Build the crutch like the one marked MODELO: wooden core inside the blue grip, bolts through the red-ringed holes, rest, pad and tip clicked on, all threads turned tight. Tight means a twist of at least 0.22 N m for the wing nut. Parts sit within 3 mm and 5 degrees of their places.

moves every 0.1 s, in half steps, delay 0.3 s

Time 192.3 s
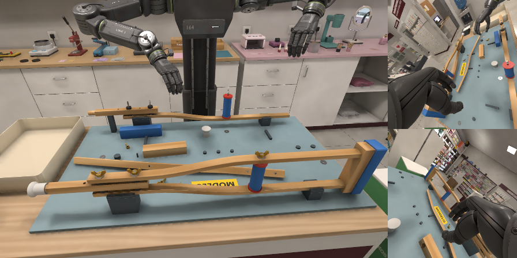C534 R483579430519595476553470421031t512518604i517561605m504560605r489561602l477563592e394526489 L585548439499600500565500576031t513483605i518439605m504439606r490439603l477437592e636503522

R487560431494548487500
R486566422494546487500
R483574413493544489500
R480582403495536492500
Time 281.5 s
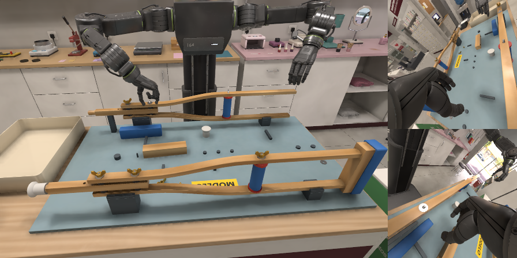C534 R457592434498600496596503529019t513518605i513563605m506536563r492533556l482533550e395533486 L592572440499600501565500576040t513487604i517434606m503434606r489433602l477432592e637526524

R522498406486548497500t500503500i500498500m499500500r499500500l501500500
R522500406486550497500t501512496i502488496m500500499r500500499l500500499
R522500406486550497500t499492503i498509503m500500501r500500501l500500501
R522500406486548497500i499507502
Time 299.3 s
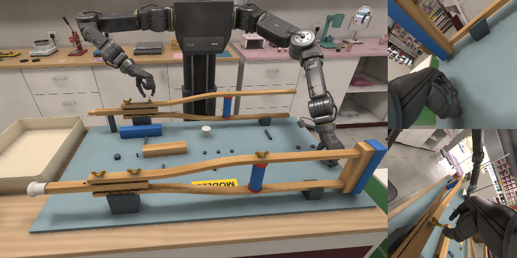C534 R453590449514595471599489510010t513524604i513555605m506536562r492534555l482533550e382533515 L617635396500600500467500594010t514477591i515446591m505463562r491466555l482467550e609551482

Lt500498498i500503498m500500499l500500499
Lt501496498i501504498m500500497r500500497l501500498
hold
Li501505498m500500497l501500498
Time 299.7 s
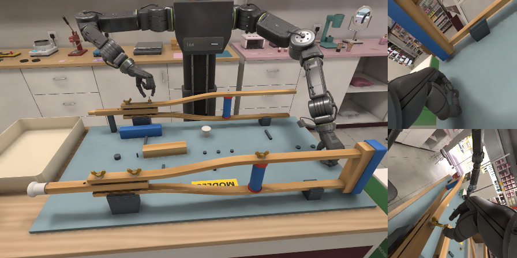C534 R453590449514595471599489510010t513524604i513555605m506536562r492534555l482533550e382533515 L617635396500600500467500594009t514477591i515448592m505463562r491466555l482467550e609551482

Lt500496498m500500497r500500498l500500498
Lr500500498l500500498
hold
Lm500500497r500500498l501499498
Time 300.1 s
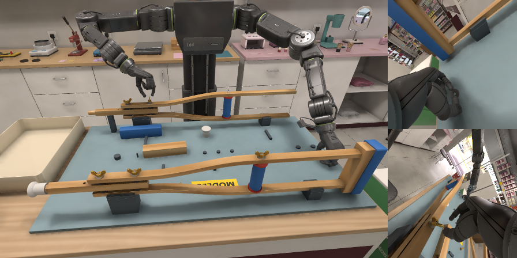C534 R453590449514595471599489510010t513524604i513555605m506536562r492534555l482533550e382533515 L617635396500600500467500594008t515476591i515448592m505463559r491466552l482467548e609551482

L499496502
L499488502
L499480502m500499499r500499499l500499499
L499476504e506480500
L495472509
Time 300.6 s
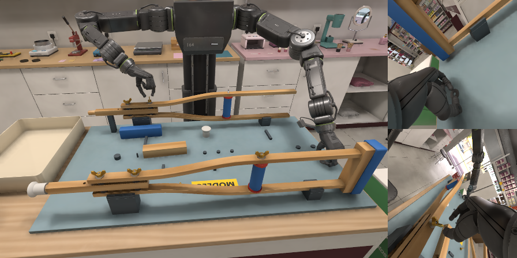C534 R453590449514595471599489510010t513524604i513555605m506536562r492534555l482533550e382533515 L617635396500600500467500594008t515476591i515448592m505463555r492466550l482466545e609551482

L488464515
L477448522
L463430531500498500500
L451412540
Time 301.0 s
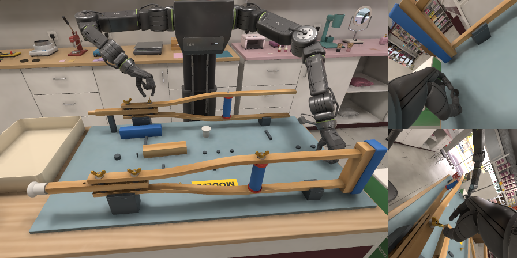C534 R453590449514595471599489510010t513524604i513555605m506536562r492534555l482533550e382533515 L616631396500600500467500594009t515476591i515448592m505462554r492465549l482465544e611548482

L442398547e543434539
L437388550501498503500
L434384553502498501500
L434384553502496501500
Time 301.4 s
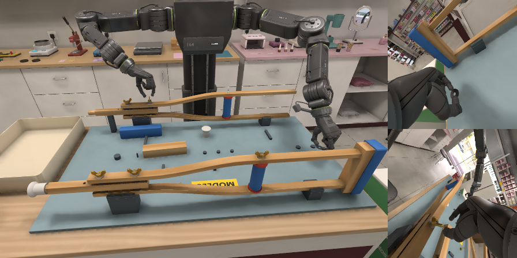C534 R453590449514595471599489510010t513524604i513555605m506536562r492534555l482533550e382533515 L610619401500600500466501594009t515476591i515448592m505462554r492465549l482465544e618540487

L434382553
L428398557502496501500e511454521
L414424567502494501500e503464510
L402454577502490501500e493472495
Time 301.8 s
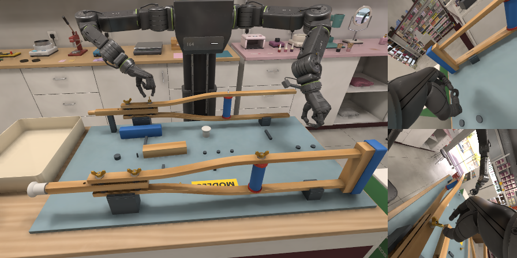C534 R453590449514595471599489510010t513524604i513555605m506536562r492534555l482533550e382533515 L599600409500600499464501593009t515476591i515448592m505462554r492465549l482465544e624530494

L393478584502486501500
L388492587502482501500e473478464
L387498589502480501500e452462446
L387500589502478501500e431442432
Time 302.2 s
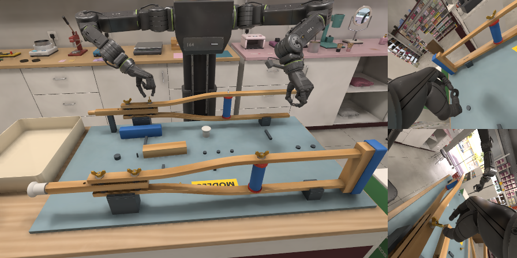C534 R453590449514595471599489510010t513524604i513555605m506536562r492534555l482533550e382533515 L585588420500600499460501592009t515476591i515448592m505462554r492465549l482465544e626523497

L387500589502474501500e405418423
L387500589502470501500e374402418
L387500589503466499500e343392422
L392500586503464499500e328400435
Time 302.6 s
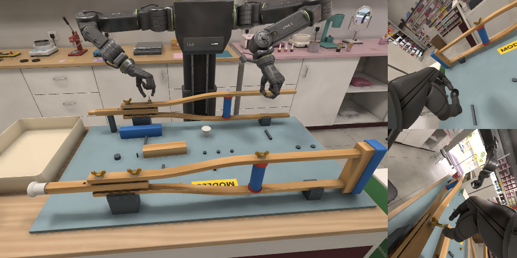C534 R453590449514595471599489510010t513524604i513555605m506536562r492534555l482533550e382533515 L566587435500600499450501586009t515476591i515448592m505462554r492465549l482465544e620518490

L400500583503466499500e323412455
L415500571503470499500e339430475
L432500558502476501500e367448490
R503498503 L456500539502482501500e409468499
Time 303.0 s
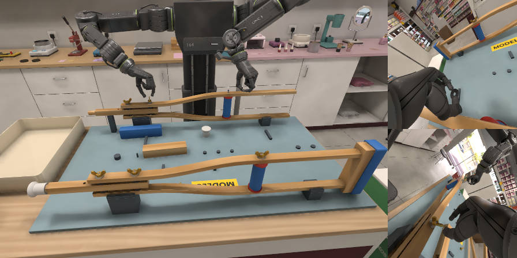C534 R453590449514595471599489510010t513524604i513555605m506536562r492534555l482533550e382533515 L547587449500600499434501575009t515476591i515448592m505462554r492465549l482465544e596501477

L477500522
L492500510
hold
hold
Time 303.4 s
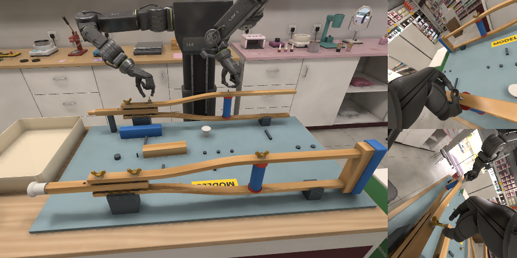C534 R453590449514595471599489510010t513524604i513555605m506536562r492534555l482533550e382533515 L536587458500600499425501566009t515476591i515448592m505462554r492465549l482465544e572491474

hold
L504508501
L506516500
L506518500
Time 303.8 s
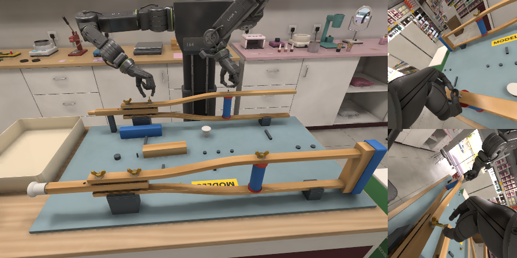C534 R453590449514595471599489510010t513524604i513555605m506536562r492534555l482533550e382533515 L535587459500600500424500565009t515476591i515448592m505462554r492465549l482465544e570490474

L504516501t499496498r500499499
L501512503
L501510503
L503510503
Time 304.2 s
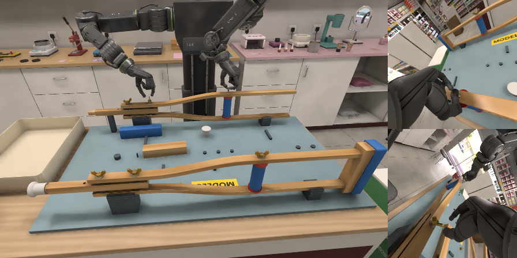C534 R453590449514595471599489510010t513524604i513555605m506536562r492534555l482533550e382533515 L535589459500600500424500565009t515476591i515448592m505462554r492465549l482465544e570492473

L503510503
L503512503
L501512503
L501510503
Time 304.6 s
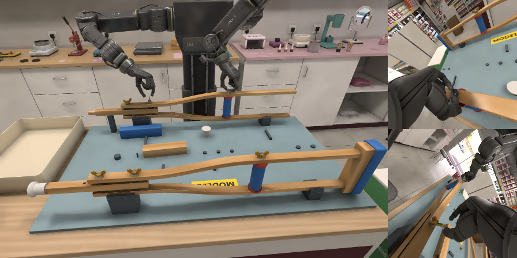C534 R453590449514595471599489510010t513524604i513555605m506536562r492534555l482533550e382533515 L535591459500600500424500565009t514476591i515448592m505462554r492464548l482465544e569493473

hold
hold
hold
Lt500498499i501503499
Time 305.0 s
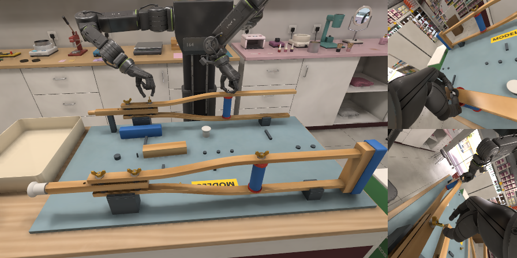C534 R453590449514595471599489510010t513524604i513555605m506536562r492534555l482533550e382533515 L535593459500600500424500565009t514476591i515448592m505462554r492464548l482465544e569495472

Lt499500500i500501500
Lt500501500i500499500
Lt500502500i500498500
Lt500503500i500497500
Lt500504500i499496500
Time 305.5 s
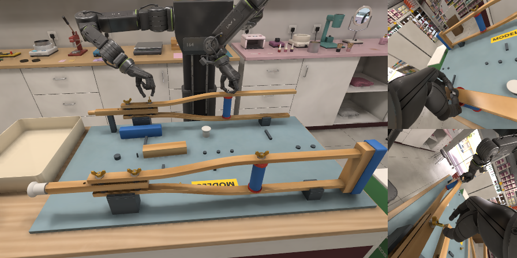C534 R453590449514595471599489510010t513524604i513555605m506536562r492534555l482533550e382533515 L535593459500600500424500565009t514476591i515448592m505462554r492464548l482465544e569495471

Lt499506500i498491500m500501503r500501502l500500501
Lt500504500i498491500m500501506r500502503l500500502
Lt500501500i499492500m500501506r500501502l500502504
Li499495500m500500505r500502503l500501503
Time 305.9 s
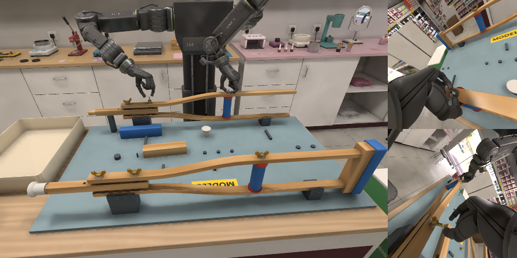C534 R453590449514595471599489510010t513524604i513555605m506536562r492534555l482533550e382533515 L535594459500600500424500565013t514479591i515446591m505462554r492464548l482465544e568495471

L502494501i500501500r500501503
L501486503i500503500m500500502l500500501
L501474503r500500502l500500501
L503464503i500502500e501468520
